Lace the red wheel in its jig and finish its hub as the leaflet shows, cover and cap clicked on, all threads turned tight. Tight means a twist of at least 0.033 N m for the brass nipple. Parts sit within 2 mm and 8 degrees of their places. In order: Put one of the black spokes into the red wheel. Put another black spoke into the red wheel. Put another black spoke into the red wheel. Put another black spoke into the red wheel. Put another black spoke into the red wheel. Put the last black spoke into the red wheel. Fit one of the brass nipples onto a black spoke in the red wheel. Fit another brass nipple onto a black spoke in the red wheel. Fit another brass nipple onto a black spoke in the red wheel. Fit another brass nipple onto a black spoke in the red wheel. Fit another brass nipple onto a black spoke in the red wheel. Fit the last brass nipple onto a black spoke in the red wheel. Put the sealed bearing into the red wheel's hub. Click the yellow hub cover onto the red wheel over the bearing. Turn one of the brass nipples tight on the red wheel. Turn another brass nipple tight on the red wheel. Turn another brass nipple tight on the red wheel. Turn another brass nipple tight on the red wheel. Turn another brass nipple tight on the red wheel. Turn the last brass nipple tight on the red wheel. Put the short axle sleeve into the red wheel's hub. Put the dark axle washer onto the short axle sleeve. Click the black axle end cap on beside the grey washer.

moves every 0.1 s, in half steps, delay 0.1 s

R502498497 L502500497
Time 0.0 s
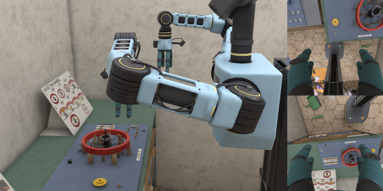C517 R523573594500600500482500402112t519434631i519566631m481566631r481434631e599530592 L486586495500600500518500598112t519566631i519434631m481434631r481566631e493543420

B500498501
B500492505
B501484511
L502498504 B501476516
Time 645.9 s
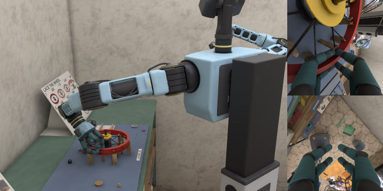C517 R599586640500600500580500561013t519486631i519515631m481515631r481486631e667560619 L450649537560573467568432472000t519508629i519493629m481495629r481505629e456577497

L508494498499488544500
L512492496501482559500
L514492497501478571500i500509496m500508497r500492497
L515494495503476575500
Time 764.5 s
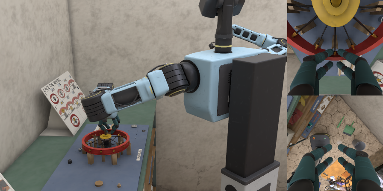C517 R599586640500600500580500561013t519486631i519515631m481515631r481486631e668560619 L456647588501597524400499507008t519513631i519488630m481487631r481512630e459586498

L501500498t500499500i500502500m500504499r500498500
Lt500497498i500505498m500506498r500495498
Lt500498499i500502499m500502499r500498499
Lt500497499i500504499m500503499r500496499
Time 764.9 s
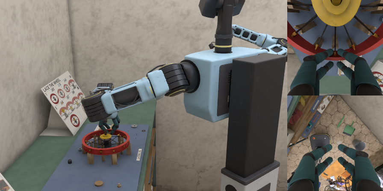C517 R599586640500600500580500561013t519486631i519515631m481515631r481486631e667560619 L456647588502597524400500507005t519511630i519490630m481491630r481510630e459586498

Li500502499
hold
Li500502499
Lt500499500m500501500
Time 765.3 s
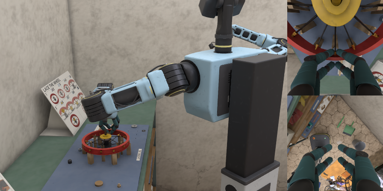C517 R599586640500600500580500561013t519486631i519515631m481515631r481486631e667560619 L456647588501597524400500507003t519510630i519491630m481492630r481508630e459586498

hold
hold
Lt500495498i500508497m500507497r500493497
Lt500489495i500516492m500515492r500485492
Lt500486493i500522488m500520488r500480488
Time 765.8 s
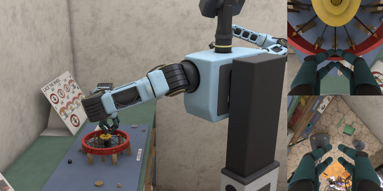C517 R599586640500600500580500561013t519486631i519515631m481515631r481486631e667560619 L456647588501597524400500507001t519509630i519492630m481494629r481506629e459586498

hold
L498498499499498494500m500519489r500481489
L497498498499494483500
L492500497498490466500
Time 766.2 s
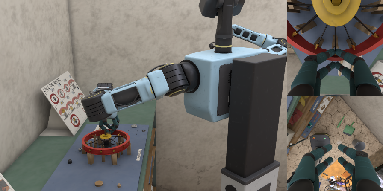C517 R600586640500600500580500561013t519486631i519515631m481515631r481486631e667560619 L456647588503597524400502506000t519507629i519493629m481495629r481505629e459586498

L489502498496484450500
L487502499496480439500
L485502498494478433500
L486504496494478430500
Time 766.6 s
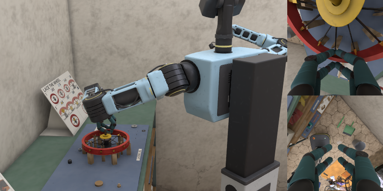C517 R600586640500600500580500561013t519486631i519515631m481515631r481486631e668560619 L455648588534591523407536495000t519507629i519492629m481495629r481505629e460589503

L488506497494480430500
L489506498492482436500
L492506497494486449500
L495504497495490466500
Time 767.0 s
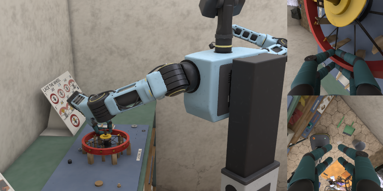C517 R600586640500600500580500561013t519486631i519515631m481515631r481486631e668560619 L454648588563573524428568483000t519507629i519492629m481495629r481505629e463592514

L498502496497494482500
L499500497499500502500
L504498498502506520500
L506496499505510534500
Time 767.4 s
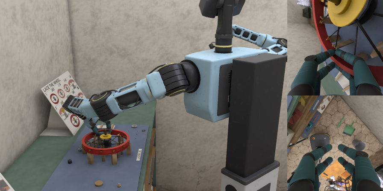C517 R600586640500600500580500561013t519486631i519515631m481515631r481486631e668560619 L453648588565572524431569481000t518507629i519492629m481495629r481505629e463592515

L507494497507512542500
L507494497506510536500
hold
hold
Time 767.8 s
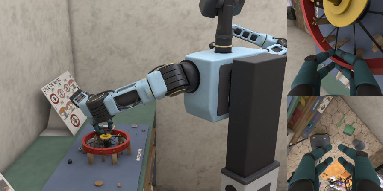C517 R600586640500600500580500561013t519486631i519515631m481515631r481486631e667560619 L454648588551583523417555487000t518507629i519492629m481495629r481505629e461591508

L501498498501502503500
hold
L499498497
Lt500491495i500517491m500514492r500486492
Lt500497499i500506498m500505498r500495498
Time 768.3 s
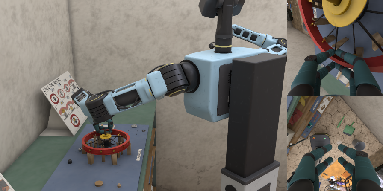C517 R600586640500600500580500561013t519486631i519515631m481515631r481486631e667560619 L454648588550584523416553488000t518507629i519492630m481495629r481505629e461590507

L499498497502500501500t500501500i500499500m500499500r500501500
L500494496503504511500t500501500i500499500m500499500r500501500
L501488494504508528500
L509484494506518555500t500502500i500499500m500499500r500501500
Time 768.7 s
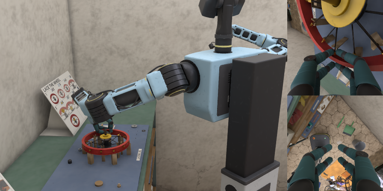C517 R599586640500600500580500561013t519486631i519515631m481515631r481486631e668560619 L454647587547585523414550490003t518509629i519490630m481493629r481507629e461590507

L516484493508526582500i500500499
L525488494508534604500t500501500i500500499
L531496496508538616500t500498499i500501499m500501499r500499499
L532502498507538617500t500499500i500501500m500499500r500501500
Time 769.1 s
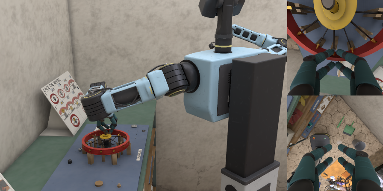C517 R599586639500600500580500561013t519486631i519515631m481515631r481486631e668560619 L455646586504597522400503506005t518510629i519489630m481492629r481508629e459586499

L528508501506536612500
L520510503504530592500
L512510503502522572500
L508510503501514548500t500501501i500499501m500499501r500501501e507518523
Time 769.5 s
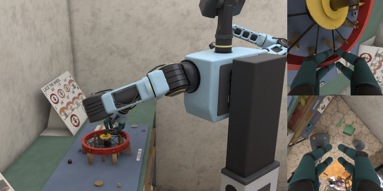C517 R600586640500600500580500561013t519486631i519515631m481515631r481486631e667560619 L458647587452582530420445524003t518509629i519490630m481491629r481509629e459588498

L503508502500508531500t500503502i500498501m500496502r500504502
Lt500500501i500503499m500501500r500499500
Lt500499500
Lt500498499i500505499m500504499r500496499
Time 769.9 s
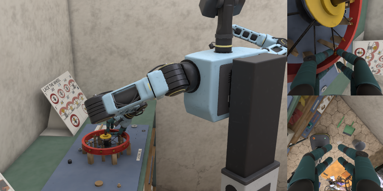C517 R600586640500600500580500561013t519486631i519515631m481515631r481486631e667560619 L459648587440573533432432527005t519510631i519489630m481490630r481510630e460590502

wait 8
Lt500499500
Li500501499
Lt500501500i500499500m500499500r500501500
L500496496500500496500
L501492494500498488500
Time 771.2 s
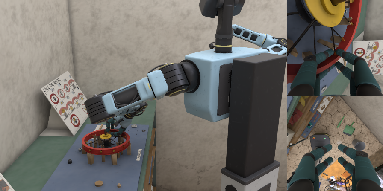C517 R600586640500600500580500561013t519486631i519515631m481515631r481486631e667560619 L458648587440573533432432527005t519510630i519489631m481492630r481508630e460590502

L500488493501494472500t500502500i500498500m500498500r500502500
L497486493500488455500r500502500
L492486497499482441500t500501500
L487488499499480433500t500499500i500501500m500501500r500499500
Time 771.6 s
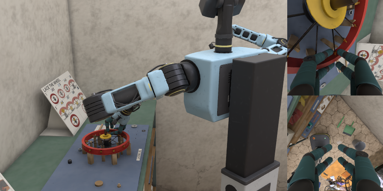C517 R600586640500600500580500561013t519486631i519515631m481515631r481486631e668560619 L459647586452583530420445524008t519512630i519488631m481490630r481510630e460588499

L485492502500478432500i500501500m500500501r500500501
L485496502499480433500t500500501i500500501m500499501r500501501
L486500503500482443500i500499500m500497501r500503501
L491502504500486455500
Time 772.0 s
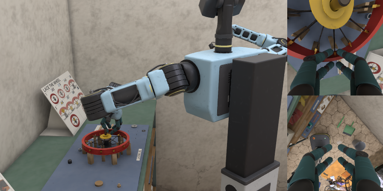C517 R599586640500600500580500561013t519486631i519515631m481515631r481486631e668560619 L457646587484596525403481513007t519512631i519488631m481490630r481510630e459585497

L495504504500490469500t500501500
L497504505500494481500t500498500i500502500m500501500r500499500
L499504502t500497499i500505499m500504499r500496499
Lt500498500i500502500m500501500r500499500
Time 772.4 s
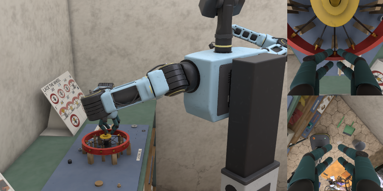C517 R599586640500600500580500561013t519486631i519515631m481515631r481486631e668560619 L456647588501597524400499508007t519511631i519488631m481489631r481511631e459585498

Lt500498499i500503499m500503499r500497499
Lt500501501i500500501m500499501r500501501
hold
Lm500499501r500501501
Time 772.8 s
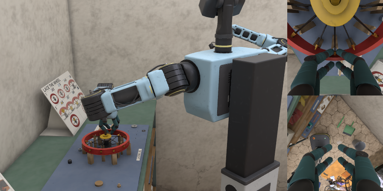C517 R600586640500600500580500561013t519486631i519515631m481515631r481486631e668560619 L456647588501597524400499508004t519510631i519490631m481490631r481510631e459585499

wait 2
Lt500494500i500506500m500505500r500495500
hold
L498498499500498496500t500494499i500502499m500505500r500495500
L497498498498496485500t500495497i500510495m500506497r500494497
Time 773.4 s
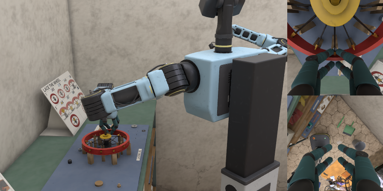C517 R600586640500600500580500561013t519486631i519515631m481515631r481486631e668560619 L456647588501597524400499508001t519508632i519491633m481493631r481507631e459585499

L494500499497492470500t500489493i500520489m500515491r500485491
L492502497496486453500t500484490i500528483m500523485r500477485
L488502497495480440500
L488502497494478433500t500485492
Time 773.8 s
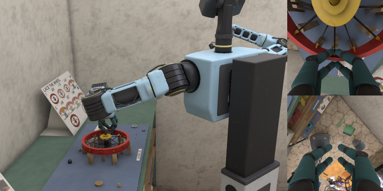C517 R600586640500600500580500561013t519486631i519515631m481515631r481486631e668560619 L455648588515596523401514503000t519506630i519491631m481495630r481505630e459586500

L488504497494478430500
L488506497491478431500
L489506498491480435500
L492506497493484446500
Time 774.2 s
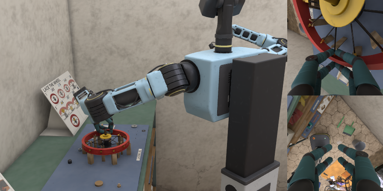C517 R600586640500600500580500561013t519486631i519515631m481515631r481486631e668560619 L454648588553582522419557487000t519506630i519491631m481495630r481505630e461591511

L495504497495488462500
L497500498497494479500
L499498497499500497500
L501498498504506517500
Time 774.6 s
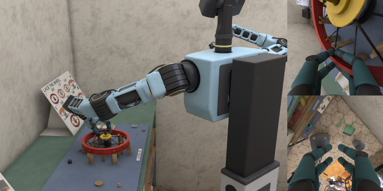C517 R600586640500600500580500561013t519486631i519515631m481515631r481486631e668560619 L453649588568569524433572481000t518506630i519492631m481495630r481505630e463592517

L504496498506508532500
L506494499506512539500
L506494499506510539500
L504494498503508525500
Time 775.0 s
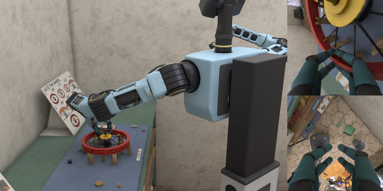C517 R600586639500600500580500561013t519486631i519515631m481515631r481486631e668560619 L454648588558578523423562485000t519506630i519492631m481495630r481505630e462591511

hold
hold
hold
Lt500487494i500523487m500519489r500481489
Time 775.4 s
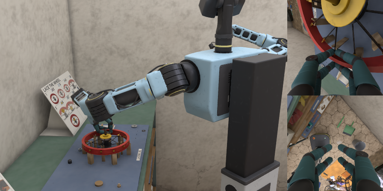C517 R599586640500600500580500561013t519486631i519515631m481515631r481486631e668560619 L454648588550584522416553489000t519506630i519492631m481495630r481505630e461590508

Lt500495498i500510496m500508496r500492496
Lt500501500i500499500m500499500r500501500
Lt500503500i500497500m500497500r500503500
Lt500504500i500496500m500496500r500504500
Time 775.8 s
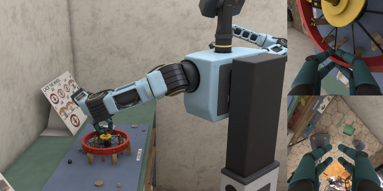C517 R599586640500600500580500561013t519486631i519515631m481515631r481486631e668560619 L454648588550584523416553489002t519508631i519490632m481493630r481507630e461589508

hold
hold
hold
L501500498502500501500i500499500
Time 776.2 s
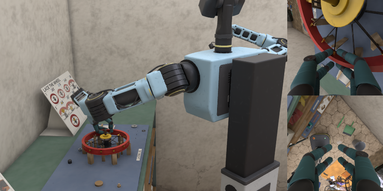C517 R599586640500600500580500561013t519486631i519515631m481515631r481486631e668560619 L454648588550584522416553489007t519511631i519488632m481490630r481510630e461589508

L502494497503502511500
L501490494504506524500t500501500i500497499m500498500r500502500
L507484493504516550500t500502500m500497500r500503500
L514484492506524577500t500502500i500498499
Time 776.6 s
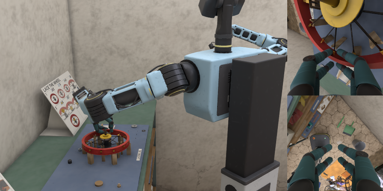C517 R599586640500600500580500561013t519486631i519515631m481515631r481486631e668560619 L454647587543587523412546491009t519512631i519486631m481489630r481511630e460589506

L525488494509532600500t500502500i500499500m500497501r500503501
L531494496509538614500t500500501i500502500m500499501r500501501
L532502498508540616500t500497499i500504499m500503499r500497499
L528506501507538615500t500499500i500502500m500501500r500499500
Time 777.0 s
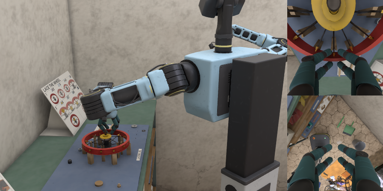C517 R600586639500600500580500561013t519486631i519515631m481515631r481486631e668560619 L456646586491597523401489511012t519513631i519486631m481487631r481513631e458584498

L521510504505532598500
L514512504504524578500m500499501r500501501
L508510503501516552500m500498501
L503508502501508533500t500498500i500502500m500501500r500498500
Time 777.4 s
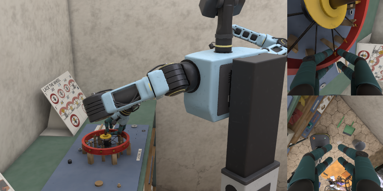C517 R600586640500600500580500561013t519486631i519515631m481515631r481486631e667560619 L458648587447579532425439526009t519512631i519487631m481488631r481512631e460588499

L502504501501504517500t500497499i500504499m500504498r500496498
Lt500497499i500505498m500505498r500495498
Lm500505498r500496498
L501502498i500503499
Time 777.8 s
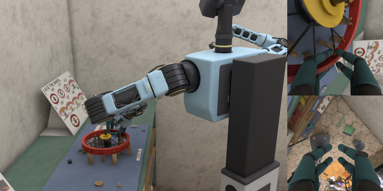C517 R600586639500600500580500561013t519486631i519515631m481515631r481486631e667560619 L458648587440572534433431528004t519510630i519490630m481492629r481508629e460590501

Lm500502500
Lr500499500
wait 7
Li500501500
Lt500499500i500501500
L501498498501500498500t500501500i500499500m500499500r500501500
L500496496500496493500
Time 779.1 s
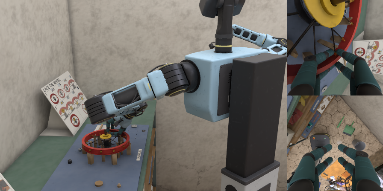C517 R600586640500600500580500561013t519486631i519515631m481515631r481486631e667560619 L458648587440573533433432528004t519510630i519490630m481493630r481508629e460590501

L501490494498494480500t500501500
L499486494499488464500t500502500i500498500m500498500r500502500
L493484496499484448500t500501500e489470484
L489486498501480434500t500501500m500497500r500502500
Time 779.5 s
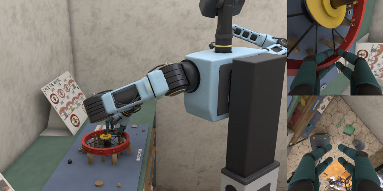C517 R600586640500600500580500561013t519486631i519515631m481515631r481486631e668560619 L459647587452583529420445524008t519512630i519488630m481491630r481509629e459588499

L484488499499478429500m500498501r500502501
L485492502499476426500m500498501r500502501
L483496504500478432500m500498501
L488500504500482443500i500499501
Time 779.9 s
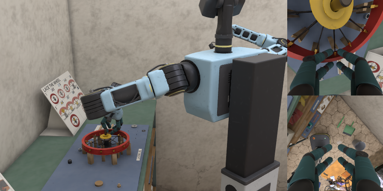C517 R599586640500600500580500561013t519486631i519515631m481515631r481486631e667560619 L457646587482595524403478514009t519513630i519488630m481489630r481511630e458584498

L491504504500488458500t500500501r500501501
L495506504500492474500
L498504503500496486500i500501500m500501500r500499500
L499502502t500497498i500506498m500505498r500495498
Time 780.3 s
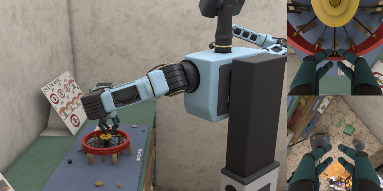C517 R599586640500600500580500561013t519486631i519515631m481515631r481486631e668560619 L456647588504597523400502507010t519513631i519487631m481488631r481512631e458585499

Lt500499500i500501500m500501500r500499500
Lt500496499i500504499m500503499r500496499
Li500503499
Lm500503499r500497499
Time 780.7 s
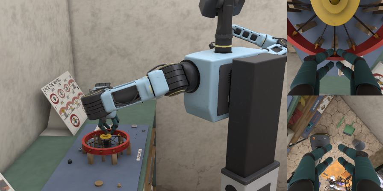C517 R600586640500600500580500561013t519486631i519515631m481515631r481486631e668560619 L456647588505597523400504506004t519510631i519490631m481490630r481509630e458585499

Lt500501501i500500501m500499501r500502501
hold
hold
hold
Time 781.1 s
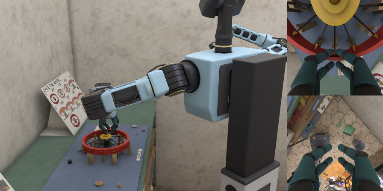C517 R599586640500600500580500561013t519486631i519515631m481515631r481486631e667560619 L456647588505597523400504506005t519510631i519489632m481490631r481510631e458585499

Lt500497500i500503500m500501501r500498501
Lt500494499i500501499m500504500r500496500
Lr500495500
L499500497500496493500t500498499i500503499m500502499r500498499
L497500498498492480500t500494497i500515494m500510495r500490495
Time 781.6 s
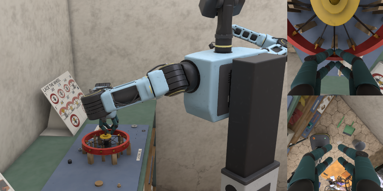C517 R599586640500600500580500561013t519486631i519515631m481515631r481486631e667560619 L456647588505597523400504506002t519507631i519489631m481493631r481507631e458585499

L493500496497488463500t500488493i500524488m500518489r500481489
L490502496496484450500t500484491i500527485m500523486r500477486
L488502497495480440500
L488504497493480435500
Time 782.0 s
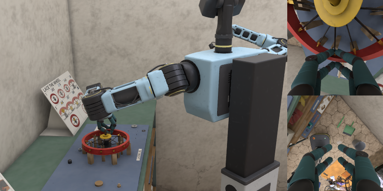C517 R600586640500600500580500561013t519486631i519515631m481515631r481486631e668560619 L455648588525594522403526498000t519506630i519492631m481495629r481505630e459586501

L488504497493480435500
L489506498493480435500
L492506497493482444500
L492504497493486454500
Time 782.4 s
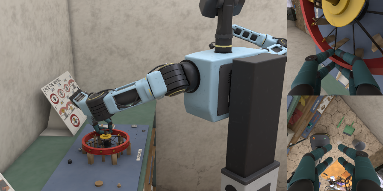C517 R600586640500600500580500561013t519486631i519515631m481515631r481486631e668560619 L454648588557579523422561486000t519506630i519491631m481495629r481505630e461590509

L495502497495490471500
hold
L501500498501500506500
L504498498504506524500
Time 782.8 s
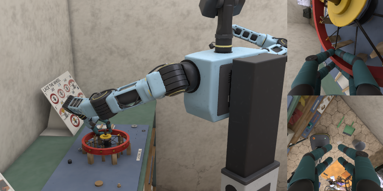C517 R600586640500600500580500561013t519486631i519515631m481515631r481486631e668560619 L453649588568569524433572480000t519506630i519492631m481495629r481505630e463591517

L506494499506512536500
L506492499507514542500
L506494499505510534500
L504496498505506519500
